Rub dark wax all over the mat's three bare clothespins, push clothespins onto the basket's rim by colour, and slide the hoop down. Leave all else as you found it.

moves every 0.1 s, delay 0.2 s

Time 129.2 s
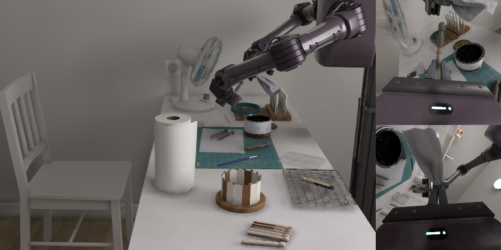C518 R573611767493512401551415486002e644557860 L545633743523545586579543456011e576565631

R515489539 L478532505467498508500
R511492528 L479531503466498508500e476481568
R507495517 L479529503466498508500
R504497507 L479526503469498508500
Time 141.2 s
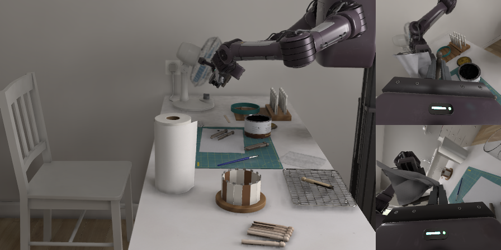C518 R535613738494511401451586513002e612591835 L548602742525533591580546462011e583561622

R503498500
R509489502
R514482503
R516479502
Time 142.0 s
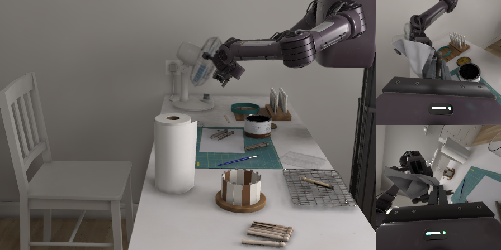C518 R539607739491511401451586514002e616591837 L548602742525533591580546462011e583562622

R504499504483526497500e555521498
R505499505480529497500e559526487
R505500507479530497500
R503504506483524497500
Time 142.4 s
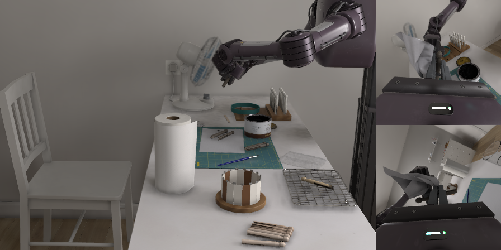C518 R540606741460492409459590510002e634598839 L548602742525533591580546461011e583561622

R500507504489515498500
R494513502495507499500
R489520500
R488523499500501500500
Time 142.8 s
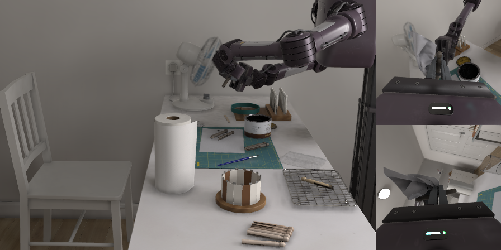C518 R540607743434476429463593502002e653607829 L548603742525533591580546462011e583561622

R489522499
R493515500
R496507502501500499500
R497500507
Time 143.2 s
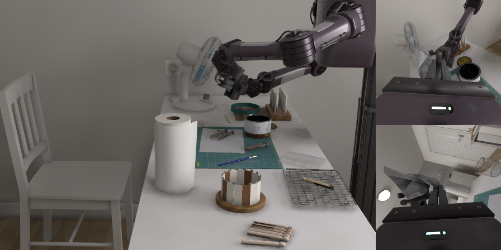C518 R534616742434475430463593501002e649611824 L547603742524533591580546462011e583561622

R497494512
R500492512
R503493509
R504496504
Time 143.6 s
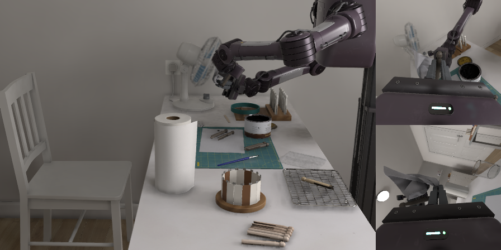C518 R533616745433476429464593502002e648610825 L547602742524533591580547462011e583561622

hold
R501499500
hold
hold
hold
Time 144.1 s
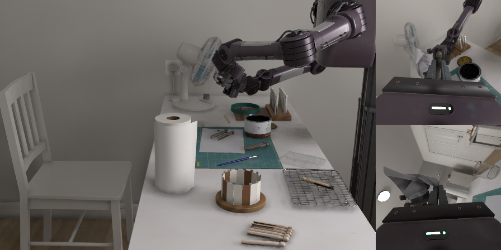C518 R534614747433476429464593502002e650609826 L547602742524533591580547462011e583561622

R503498505
R505496512
R509493524 L501501501
R513491534 L500504502498500501500
R516489542e517478524 L499513505492500502500
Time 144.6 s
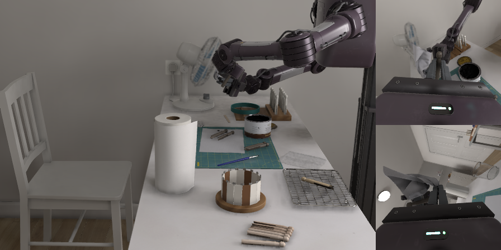C518 R534613750433476429464593502002e651608828 L547602742524533591580547462011e583561622

R517488548 L496524509486500503500
R517487550 L492537513479499504500
R517487549 L490547514473499505500e471489538
R516488545 L489551515470498506500e469486548
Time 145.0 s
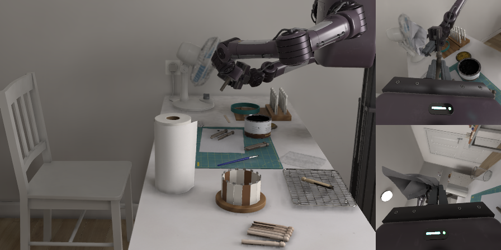C518 R541609768433476429464593502002e659599838 L546608744523544587579544457011e579560626

R515489539 L488553515469498507500e469488559
R511492529 L488553514469498508500
R507495518 L488551513469498508500
R504496509 L488549512470498508500
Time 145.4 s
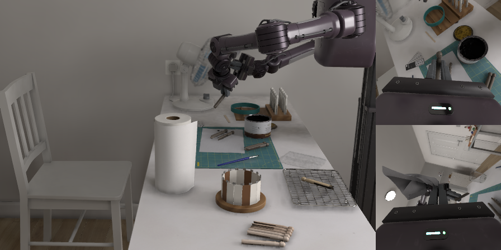C518 R548604788433476429464593502002e668587845 L541631751517578560577528442011e566556646

L489547511471498507500
L491539509476498506500
L494530508482499506500
L497524504490499504500
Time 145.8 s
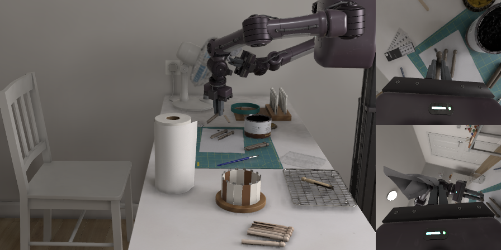C518 R549603793433476429464593502002e670585846 L535654757506598519576508436011e562556682

L500519501496499502500
L501517499
L501516499500500500500
L502511499
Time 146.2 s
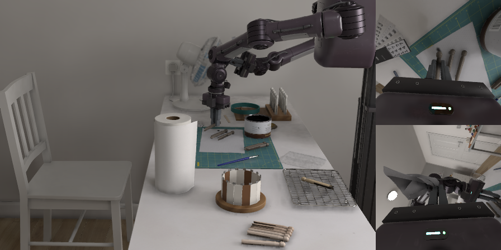C518 R550603793433475430464593502002e670585846 L533665760500600500577501436011e568562703

L502506499500500500511
L501502499
hold
hold
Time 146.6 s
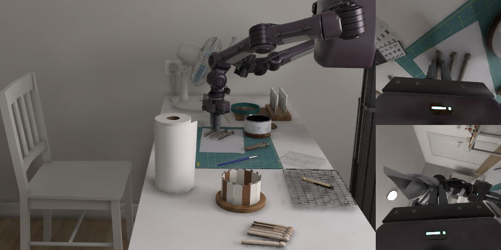C518 R549603793433476430464593502002e670585846 L533670760500600500577500436011e570566705

L501498499
R501499499 L502492499
L502485498
L501474497
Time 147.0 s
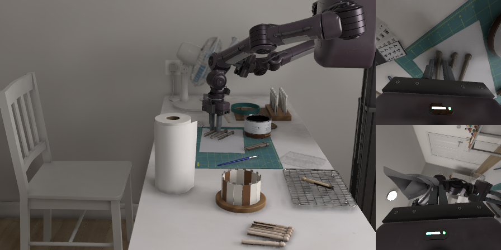C518 R549603793433476430464593502002e670585846 L532671760500600500577500436022e570566706

L502466494e490477488
L502468485500498500500
R501500497501500500500 L502476475500496500500
R499503491505501499500 L502482463500495499500
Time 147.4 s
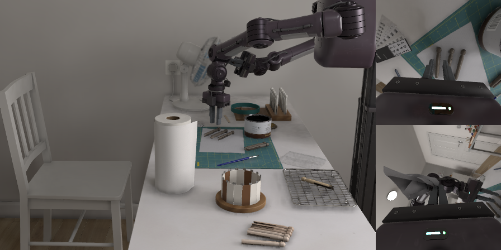C518 R549603793433475430464593502002e670585846 L533660759499600500577501436022e566559700

R497507483510501498500 L503485453500493499500
R494513472518501497500 L503486449500492500500
R491518462525501495500 L503486448500493500500e498488451
R490522456530500494500 L503486447500493500500e501488452
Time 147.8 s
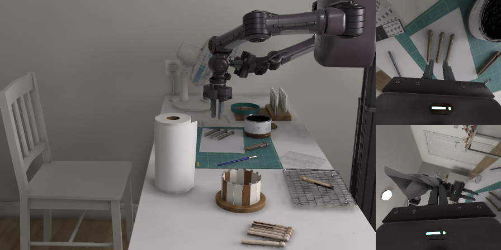C518 R548605789433482428465593509002e669583847 L533652744500600500582500443022e561552682

R490525453534498494500 L503486447500492499500e506489453
R490526453535496493500 L503486448500492499500
R491525453534494493500 L503486448500492500500
R492525453533492492500 L503487447500492500500
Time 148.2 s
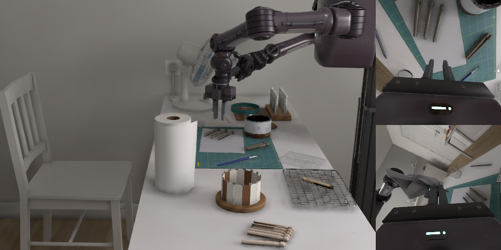C518 R544613773432513428471586543002e658581851 L534646724499600500587501451022e562547658

R492524453533490491500 L503486447500492500500
R492523454532488491500 L502486447500492500500
R492522455531487490500 L502487448500493499500e523490465
R492521455530486489500 L503487452499493499500
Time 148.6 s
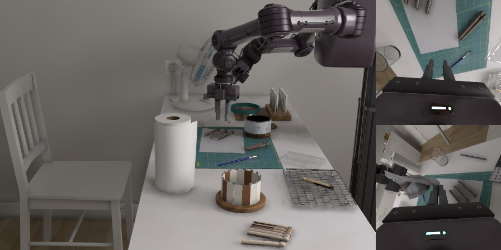C518 R540625753443555439473558577002e633594841 L535640701499600501593501463022e570544637

R493520456529484488500e415473431 L503488458499494500500
R494518459526483488500e426457432 L503492470500496500500
R495516464523484488500e442451429 L502494482500497500500e508492493
R496514469519487488500e460453429 L502496491e502491499
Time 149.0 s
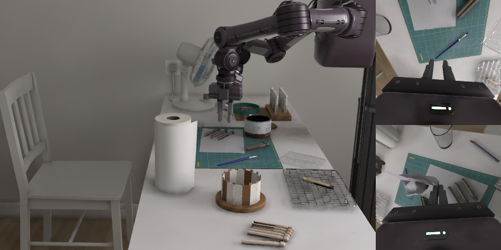C518 R535637729469589466459520589002e595592814 L535634676500600500597500474022e580540623

R496510475515489490500e476458432 L501497498
R497509479512490491500e489465432 L502499501
R498507484509492492500e499472439
R499503489506495495500e504480451
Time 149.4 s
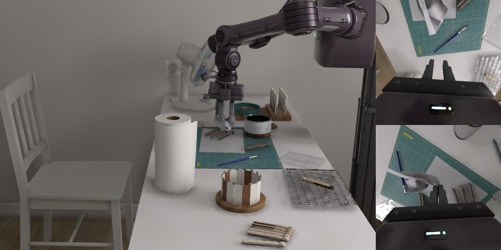C518 R533644715491599490442503581002e577572784 L536633671500600500597500477022e583538620

R500500495
hold
R501500503500500500500
hold
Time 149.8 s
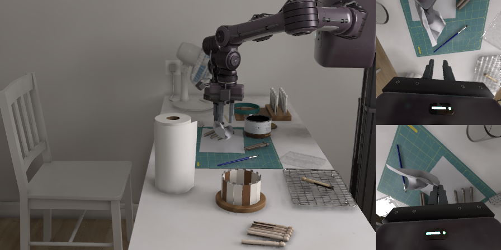C518 R531646709500600500435500576002e577564765 L536633670500600500597500477022e583538620

hold
hold
hold
hold
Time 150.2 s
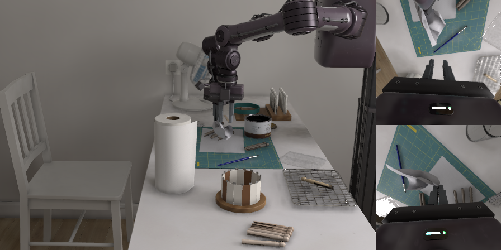C518 R531646709500600500435500576002e577564765 L536633671500600500597500477022e583538620

R503499503
hold
hold
hold
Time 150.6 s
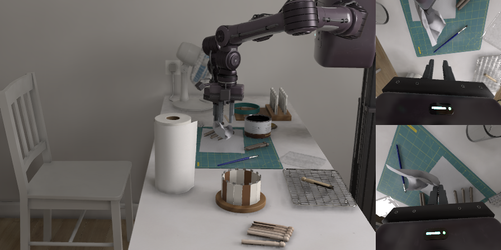C518 R531646709500600500435500576002e577564765 L536633671500600500597500477022e583538620

hold
hold
R503503502500506500500
R504509502500514500500e502501498
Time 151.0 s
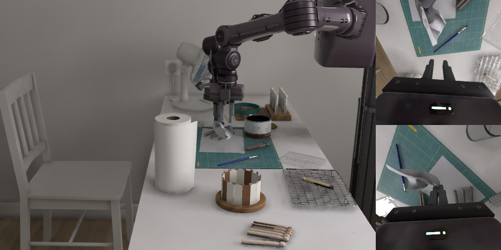C518 R531646709500600500435500576002e577564765 L536633671500600500597500477022e583538620

R504517504500525500500e503507497
R505523505500533501500e504514498
R508527506500529500500
R509527508500521500500
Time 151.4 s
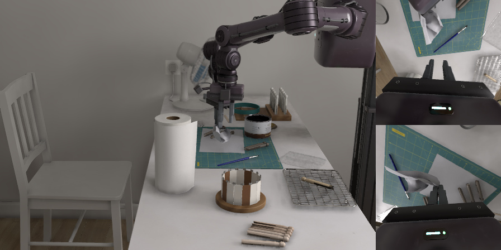C518 R532652710500600500460500592002e577566766 L536633671500600500597500477022e583538620

R511525510500511501500
R512522510
R511519509
R509516507500500500540
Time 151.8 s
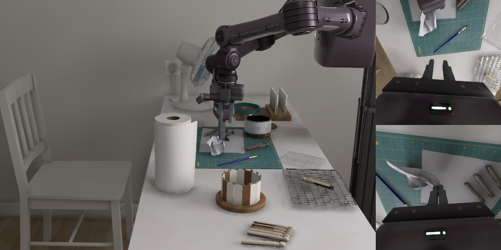C518 R536664713500600501485499599002e579573769 L536633671500600500597500477022e583538620

R506510505500500500540
R504505503500500500540
R503502502500500500540
R502500501500500500537
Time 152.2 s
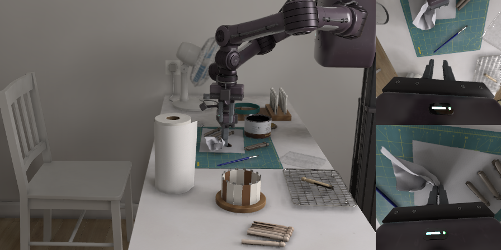C518 R539670716500600501485499599010e580578773 L536633671500600500597500477022e583538620

hold
hold
hold
hold
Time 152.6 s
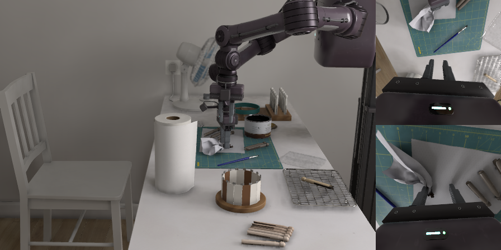C518 R539671716500600501485499599055e580578773 L536633671500600500597500477022e583538620

R502497501
R502493501
R501483502
R501472501
R501460501e489475507
R501452501e486464506
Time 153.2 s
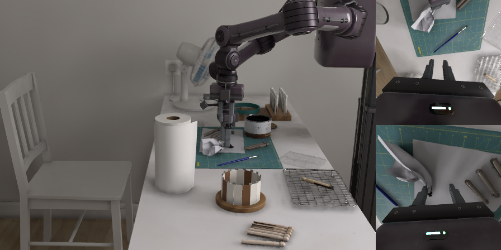C518 R539667716500600501485499599055e580577774 L536633671500600500597500477022e583538620

R502447501e487457505
R502447501e491458506
R502454502e494461503
R502463501e497468500
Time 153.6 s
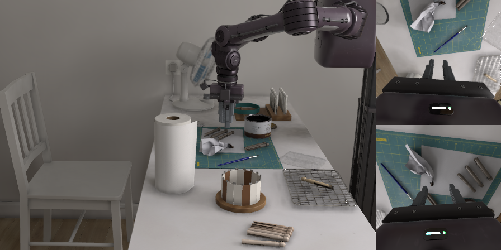C518 R539647716499600500485500599055e574563778 L536633671500600500597500477022e583538620

R501475501e500478499
R501486501e501487498
R501494501
hold
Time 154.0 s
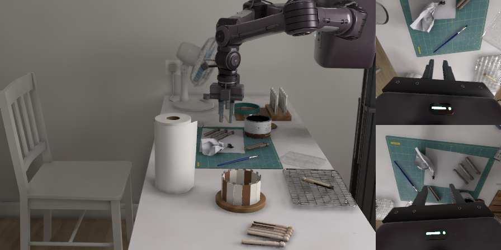C518 R539631716499600500485499599055e572549780 L536633671500600500597500477022e583538620

hold
hold
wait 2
R501499501
hold
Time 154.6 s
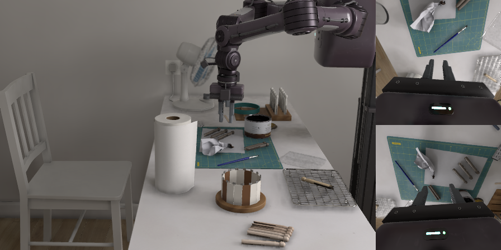C518 R539629716500600501485499599055e572547780 L536633671500600500597500477022e583538620

hold
R501499501 B500500499
B497503493
B493509480
B488515466
B484520454
B481524444
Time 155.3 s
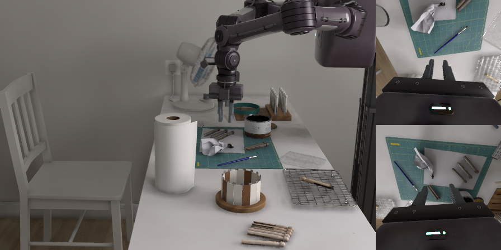C518 R540629718500600501488499599055e575547780 L535633673500600500597500474022e582538620

B479528436
B477530431
B477531428
B477531430
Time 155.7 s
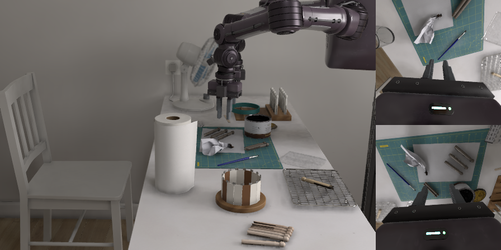C518 R547629726500600501505499600055e591547782 L535632682500600500591500458022e571538623

B478529434
B480525440
B484521449
B487517461
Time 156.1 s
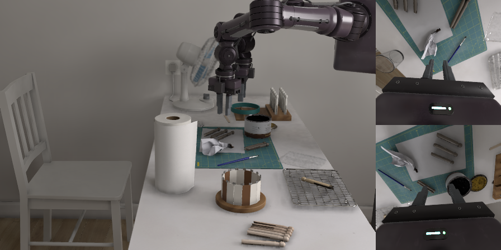C518 R557629735500600501526499597055e613547780 L536633695500600500580500440022e559538630

B491511474
B496505487
hold
hold
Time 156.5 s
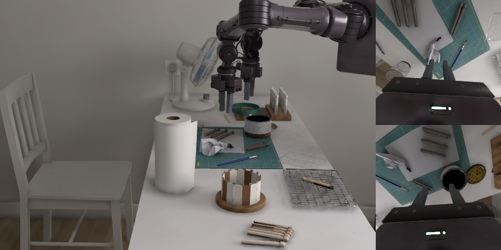C518 R564629740500600501538499592055e625548777 L538633703500600500571500430022e552538635

hold
hold
hold
R505499504500498500467 L502499494500501500503
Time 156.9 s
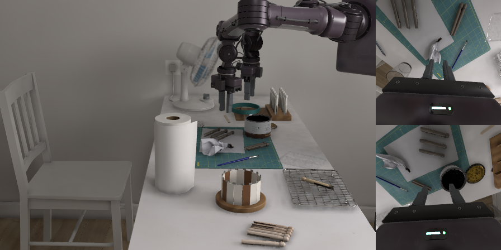C518 R564629741500600501539499592055e626548777 L538633704500600500571500430022e552538636

R510500512500495500500e505494511 L501500487500502500500
R517500522500490500500 L501500475500503500500
R523500530500486500500e517480526 L502500464500505500500
R528501536500483500500e522469528 L501501454500506501500
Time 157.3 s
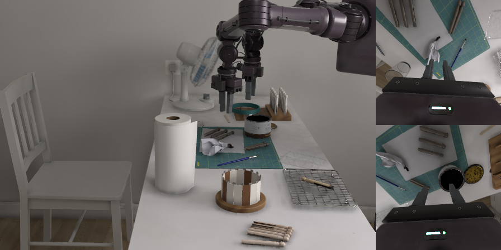C518 R566629742500600501535499594051e627546780 L538633701500600500570500429022e553538633

R532501541500481500500e527469529 L501501448500507501500
R534501543500480500500e530477528 L501502446500507500500
R533501544500479500500e533485528 L501502447500507500500
R533502544499480500500 L501502447499507500500
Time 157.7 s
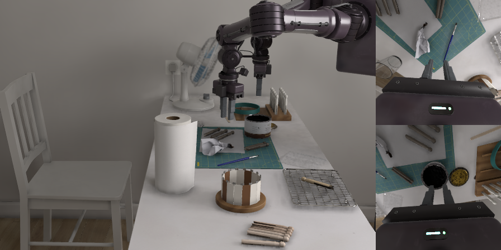C518 R577630758500600501510499599022e637535793 L538634681500600501563501423025e561541615

R533502543499480500500 L500501447499507500500
R533502543500479499500 L501501448500507500500
R533501543501479499500 L501502447500507500500
R533501544501480500500 L501502446499507500500e531503479
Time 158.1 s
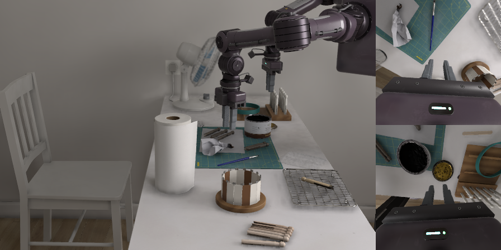C518 R590631775499600500483500599022e654530806 L537635660500600501556500417025e575547597

R532502543500480500500 L501502446499507500500e528492483
R530502540500481500500 L501501447499508500500e525487486
R527501535500483500500e530504509 L500501449500507501500e522485490
R520500526500488500500e523510507 L500501456500506501500e515484492
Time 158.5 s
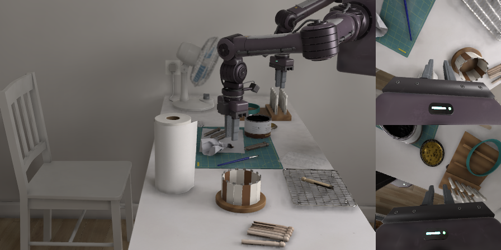C518 R606632796500600500450500586022e671528813 L537636633500600500545500411025e591549586

R513500517500492500500e513507504 L500501465500505501500e510485497
R507501508 L500500478500503500500e504489499
R503500503501499500500 L500500488e499493501
L501500495499501500500
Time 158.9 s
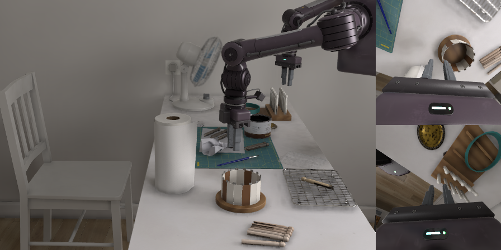C518 R615632808500600500434500575022e682531816 L537637613500600501536501407025e600543583

hold
hold
hold
hold
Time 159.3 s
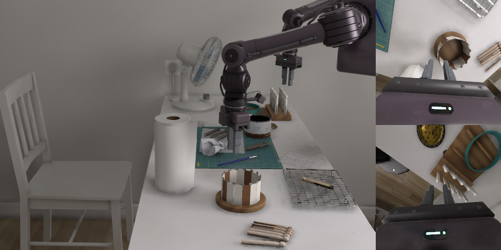C518 R615632809500600500433500574022e682531816 L537637610500600500535500406025e600540583

hold
hold
R501500500
L501499501
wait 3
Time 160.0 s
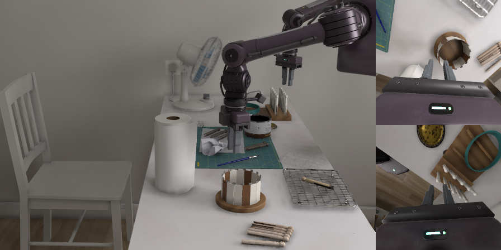C518 R615632809500600500433499574022e682531816 L537637610500600500535500406025e600541583

L502502502
L502507502
L501517501
L500527500
L501534500
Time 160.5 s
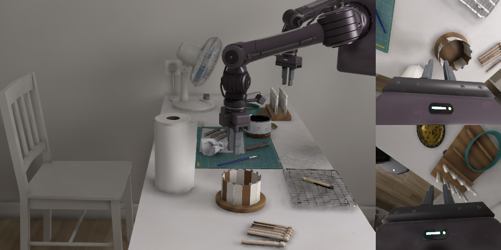C518 R615632809500600500433499574022e682531816 L537638611500600500535500406025e599541583

L501536500
L502531500
L502524500
L502515500
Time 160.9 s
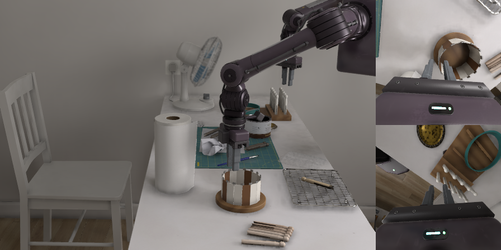C518 R615632809500600500433499574022e682531816 L537653611501600500535500406025e593542586

L501508501
hold
hold
L501499500500500501475
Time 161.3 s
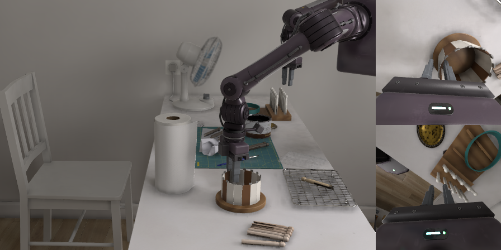C518 R615632809500600500433499574022e682531816 L537661611500600500535500406025e589543587

hold
hold
hold
hold
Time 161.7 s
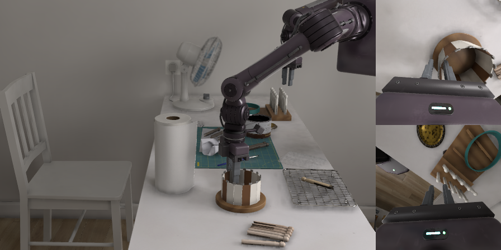C518 R615632809500600500433499574022e682531816 L537661611500600500535500406025e589543587

hold
hold
L501496501
L501493501
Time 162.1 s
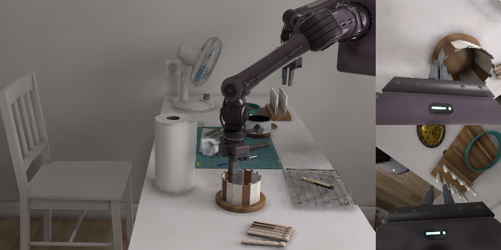C518 R615632809500600500433499574022e682531816 L537661611500600500535500406002e589543587

L501488500
L502483499e506501497
L502475500e509500496
L501468500e512498495
